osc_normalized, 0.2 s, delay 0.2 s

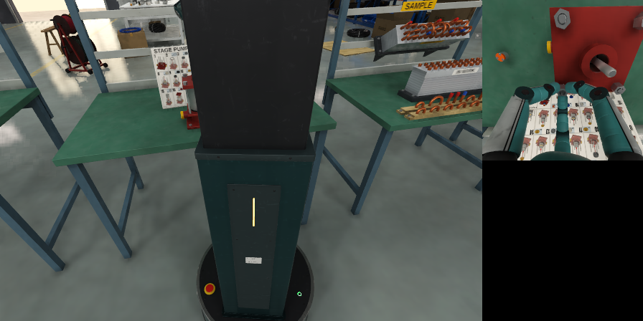R 536 229 993, 3 2 -100, 26 97 3, 12, tips 0 -14 152, 12 7 152, -13 7 153. Base. Camera -544 -9 1328, 78 7 -62, 7 -100 -3

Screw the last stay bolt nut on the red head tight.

[0.000, 0.000, 0.000, -0.008, -0.001, 0.191, 0.80, 0.000, -0.014, 0.004, 0.016, 0.009, 0.006, -0.019, 0.009, 0.007, 0.000, 0.000, 0.000]
